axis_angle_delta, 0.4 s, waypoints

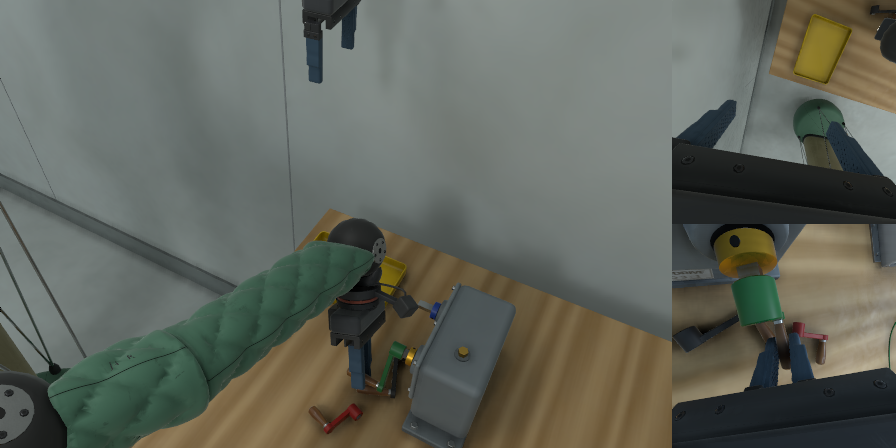R 773 198 42, 28 -47 -84, -6 -88 48, 14. L 574 513 385, 0 0 -100, 0 -100 0, 110. Camera 915 -226 821, -29 65 -71, 91 42 1

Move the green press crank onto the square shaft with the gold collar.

right position: 1.0 0.0 0.2; rotation: 0.38 -0.92 -0.05 0.1; gripper: 0.0
left position: 0.0 0.0 0.0; rotation: -0.78 -0.02 -0.62 0.1
